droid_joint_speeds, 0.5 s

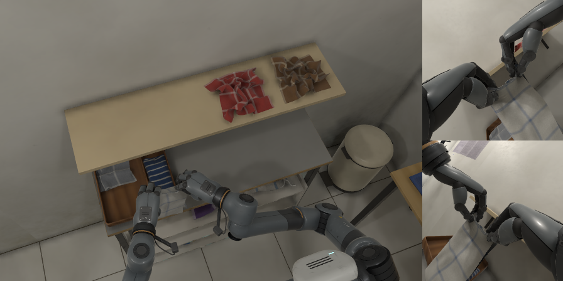R joints 42 15 -56 117 -8 -61 50, 510 181 291, 52 41 -75, 59 46 66, 0, tips 15 39 125, 24 51 125, 6 52 126, -13 48 121. L joints -38 86 19 133 -17 -11 98, 514 259 283, 62 -24 -74, -70 26 -67, 0, tips 18 -41 122, 24 -57 124, 6 -58 124, -13 -54 121. Torso joints 578. Base. Camera 19 290 1501, 44 -18 -88, -34 -94 3

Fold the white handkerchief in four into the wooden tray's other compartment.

[0.48, -0.10, -0.29, -0.39, 0.00, 0.05, 0.47, 0.99, 0.000, 0.000, 0.000, 0.000, 0.000, 0.000, 0.000, 0.000, 0.000, 0.000, 0.000, 0.000, -0.22, -0.23, 0.25, -0.24, 0.04, 0.38, -0.12, 1.00, 0.000, 0.000, 0.000, 0.000, 0.002, 0.000, 0.000, 0.000, 0.000, 0.000, 0.000, 0.000, 0.001, 0.000, 0.000, 0.000]
